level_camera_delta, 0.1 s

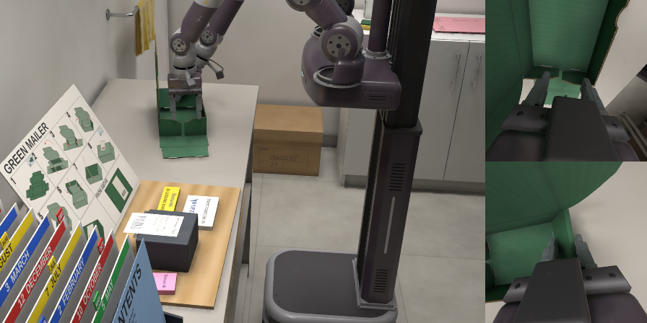R -195 833 1969, -50 86 -6, -13 -1 99, 37. L -146 810 1768, 2 100 2, 100 -3 10, 63. Base. Camera 881, 1 48 88, 100 -2 0

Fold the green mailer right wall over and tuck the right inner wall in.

R496510504499500514490 L503510500500498500499 B500500500
